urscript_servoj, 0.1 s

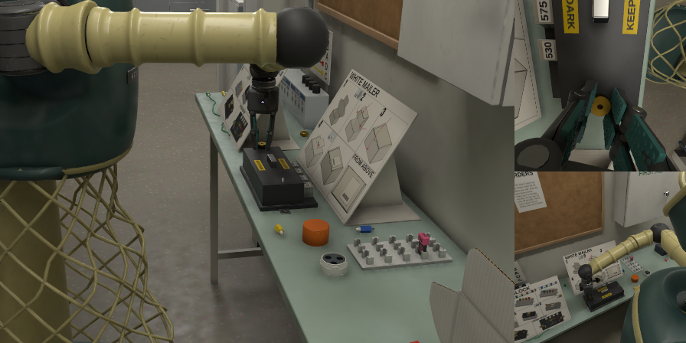R joints 93 -5 74 108 88 74 -165, 442 297 939, 0 0 -100, -99 -13 0, 21. Torso joints 743. Camera 741 -1325 1532, -17 91 -38, 98 20 2
servoj([1.6205, -0.0864, 1.2925, 1.8780, 1.5348, 1.2908, -2.8755])
rq_move(207)
set_torso([0.743])

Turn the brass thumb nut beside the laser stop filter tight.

servoj([1.6213, -0.0860, 1.2938, 1.8786, 1.5358, 1.2917, -2.8581])
rq_move(255)
